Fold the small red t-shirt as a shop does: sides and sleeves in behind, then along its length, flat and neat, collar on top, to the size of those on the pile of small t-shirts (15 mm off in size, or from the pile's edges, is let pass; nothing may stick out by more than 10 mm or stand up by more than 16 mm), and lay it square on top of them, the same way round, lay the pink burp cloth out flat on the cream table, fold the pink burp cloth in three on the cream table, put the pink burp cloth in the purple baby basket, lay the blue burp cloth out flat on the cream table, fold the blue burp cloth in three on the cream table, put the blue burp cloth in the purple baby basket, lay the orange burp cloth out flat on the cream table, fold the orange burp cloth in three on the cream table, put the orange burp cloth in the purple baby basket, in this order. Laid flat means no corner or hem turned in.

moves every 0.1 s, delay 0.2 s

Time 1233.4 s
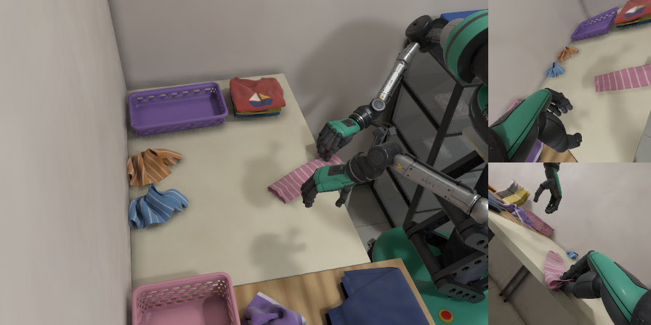C544 R565746512448576461439435455000t514540626i527549625m503552627r487547622l472549609e650694606 L551716442500600500595500468050t515485624i521421625m504421625r487420622l472418610e637665376

R500495499i498484493
R499492499
R498491498500500499500t507527489
R497490498
R497489497
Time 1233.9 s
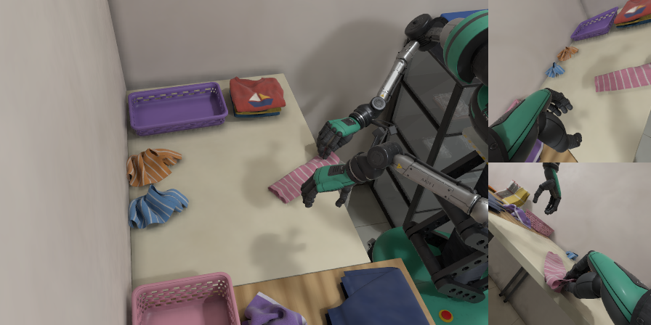C544 R565745511448576461439435455000t510542625i519553626m503553627r487547622l472549609e650692607 L551716442500600500595500468050t515485624i521421625m504421625r487420622l472418610e637665376

R496488497501500500500
R495486497
R494484496501500499500
R494483495501500498500
R492480494502500497500
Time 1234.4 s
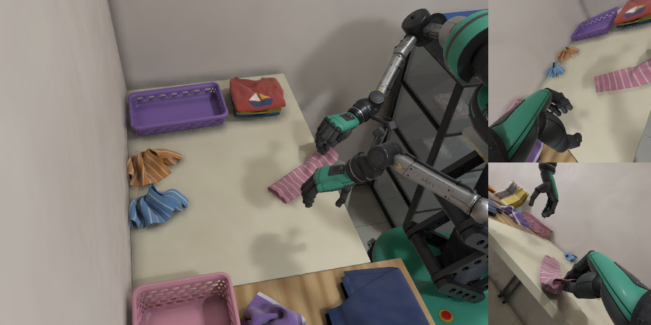C544 R563739510448576462439435454000t510542625i519553626m503553627r487547622l472549609e646688607 L551716442500600500595500468050t515485624i521421625m504421625r487420622l472418610e637665376

R489477492502501496500
R486474491503501496500
R485472490503500496500
R484471489503500495500
R484471488503500495500
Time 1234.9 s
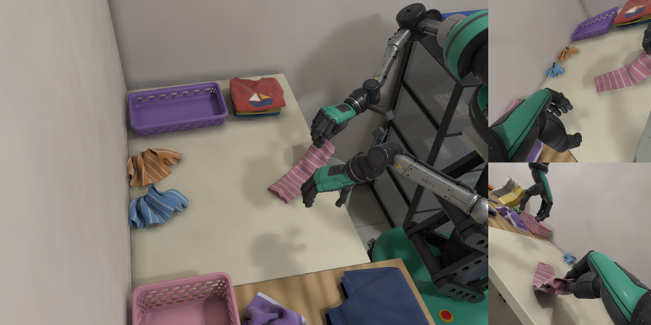C544 R558728506452580465435440452000t510542625i519553626m503553627r487547622l472549609e639683607 L551716442500600500595500468050t515485624i521421625m504421625r487420622l472418610e637665376

R483470487503500495500
R482470486503501495500
R480470485503501495500
R480471484502501495500e471504481
R481472485502501495500
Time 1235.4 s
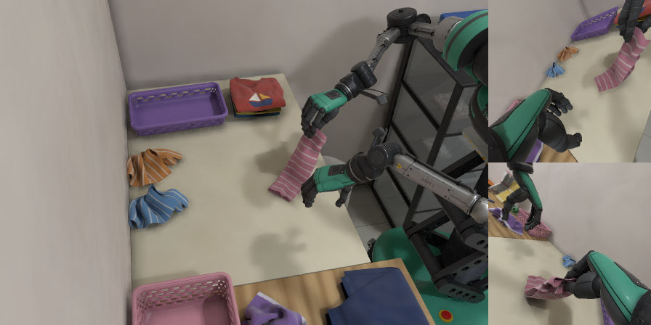C544 R549713500459586470431449449000t510542625i519553626m503553627r487547622l472549609e628685602 L551716442500600500595500468050t515485624i521421625m504421625r487420622l472418610e637665376

R481472486502502496500
R482474486502503496500
R482476486502504497500
R483477487501505498500
R484478489501505498500
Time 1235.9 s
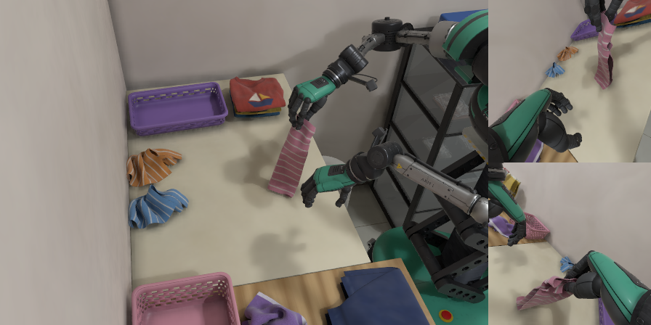C544 R539698492465591476425458449000t510542625i519553626m503553627r487547622l472549609e613687590 L551716442500600500595500468050t515485624i521421625m504421625r487420622l472418610e637665376

R488479491501505498500
R491479493501505498500
R494479495501506499500
R496479496501507500500
R498480497500507500500
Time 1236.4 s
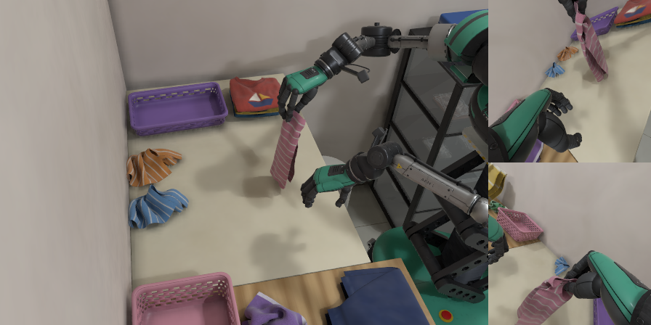C544 R532687486467593481419462454000t510542625i519553626m503553627r487547622l472549609e602685578 L551716442500600500595500468050t515485624i521421625m504421625r487420622l472418610e637665376

R498480498500507500500
R498480499500507500500
R499481498500507500500
R499482498500507500500
R499482499500507501500
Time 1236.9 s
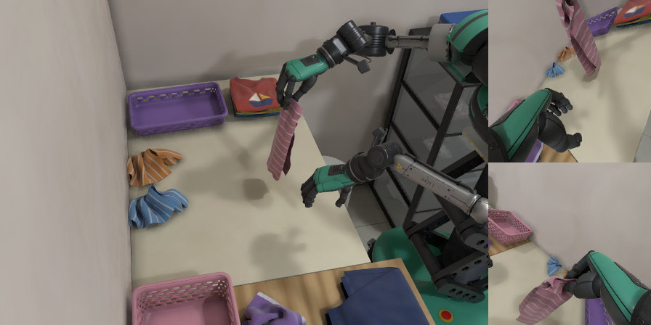C544 R530676485466593486414463465000t510542625i519553626m503553628r487547622l472549609e597681571 L551716442500600500595500468050t515485624i521421625m504421625r487420622l472418610e637665376

R500485499500505500500
hold
hold
hold
hold
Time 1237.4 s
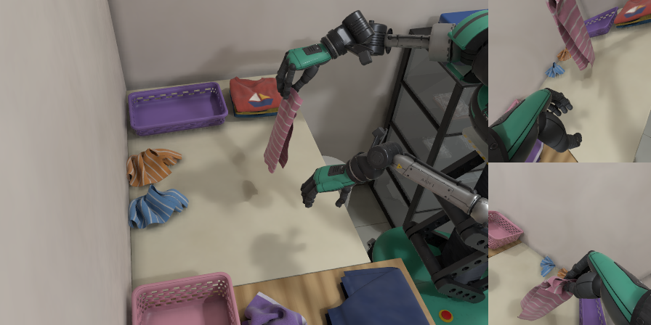C544 R529669485464593489411463473000t510542625i519553626m503554628r487547622l472549609e594677567 L551716442500600500595500468050t515485624i521421625m504421625r487420622l472418610e637665376

hold
hold
hold
hold
hold
